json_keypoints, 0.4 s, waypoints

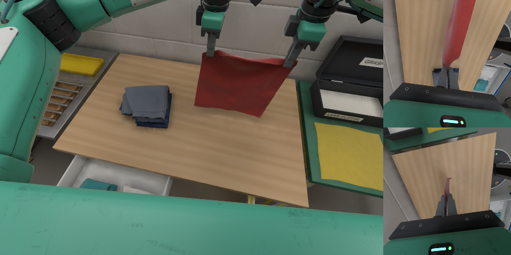R 580 -230 1112, 1 0 -100, -99 14 -1, 4. L 615 -10 1109, 1 1 -100, -99 14 -1, 5. Base. Head 5 57. Camera 127 5 1439, 54 5 -84, 9 -100 0
{"right": {"points": [578.8, -229.7, 1231.6, 592.1, -231.7, 1111.8, 568.0, -228.3, 1111.5]}, "left": {"points": [613.9, -10.9, 1229.0, 602.5, -8.1, 1109.0, 626.8, -11.5, 1109.1]}, "base": [0.0, 0.0, 0.000], "head": [0.086, 0.996]}

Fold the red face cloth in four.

{"right": {"points": [617.3, -214.8, 1231.0, 628.7, -216.0, 1111.1, 608.8, -213.7, 1110.9]}, "left": {"points": [646.8, 4.6, 1228.9, 637.8, 7.1, 1108.8, 657.6, 4.8, 1109.0]}, "base": [-29.6, 2.6, -0.026]}
